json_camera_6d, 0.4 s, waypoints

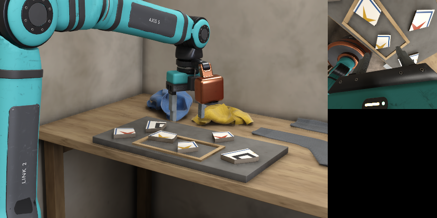R 64 16 1476, -2 96 26, 91 -9 40, 74. Camera 532, 2 -96 -27
{"arm": {"position": [0.064, 0.016, 1.476], "rotation": [-0.415, -0.249, 0.875, 0.910, -0.092, 0.405], "gripper": 0.074}}

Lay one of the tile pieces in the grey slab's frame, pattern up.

{"arm": {"position": [0.065, 0.038, 1.495], "rotation": [-0.076, -0.265, 0.961, 0.997, 0.001, 0.079], "gripper": 0.074}}
